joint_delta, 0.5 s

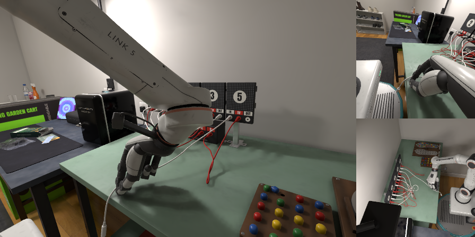R joints 32 2 129 -117 -92 106, 346 -39 797, -36 20 -91, 49 87 -1, 0, tips 33 71 171, 33 86 179, 8 62 105, -14 57 94, -30 55 84. Torso joints 328. Base. Camera 131 -386 1097, 77 58 -28, 59 -81 -6

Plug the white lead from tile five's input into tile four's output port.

R470484525502531505500t498504499i493509498m500500500r500500500l500500500 B500500500
